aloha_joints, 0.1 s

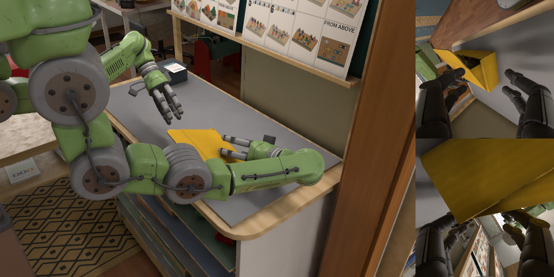R joints 22 5 49 29 122 -136 -111, 525 -132 96, 4 96 -27, -85 17 49, 70, tips 18 -43 147, 18 44 147, -18 43 147, -18 -42 147. L joints 10 -23 82 44 98 -137 -58, 475 89 125, -2 -71 -70, 37 65 -66, 71, tips 18 44 147, 18 -43 146, -18 -43 147, -18 43 146. Torso joints 671. Base. Camera -107 -735 718, 54 62 -56, 74 -67 -2
[0.174, -0.395, 1.434, 0.767, 1.718, -2.388, -1.005, 0.56, 0.018, 0.044, 0.147, 0.018, -0.043, 0.146, -0.018, -0.043, 0.147, -0.018, 0.043, 0.146, 0.386, 0.080, 0.854, 0.515, 2.137, -2.377, -1.931, 0.56, 0.018, -0.043, 0.147, 0.018, 0.044, 0.147, -0.018, 0.043, 0.147, -0.018, -0.042, 0.147, 0.671, 0.000, 0.000, 0.000]

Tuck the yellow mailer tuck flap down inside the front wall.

[0.040, -0.588, 1.561, 0.913, 1.529, -2.349, -0.796, 0.56, 0.018, 0.043, 0.147, 0.018, -0.044, 0.146, -0.018, -0.043, 0.147, -0.018, 0.043, 0.146, 0.382, 0.027, 0.870, 0.598, 2.083, -2.355, -2.018, 0.53, 0.018, -0.043, 0.147, 0.018, 0.040, 0.147, -0.018, 0.043, 0.147, -0.018, -0.043, 0.146, 0.670, 0.000, 0.000, 0.000]
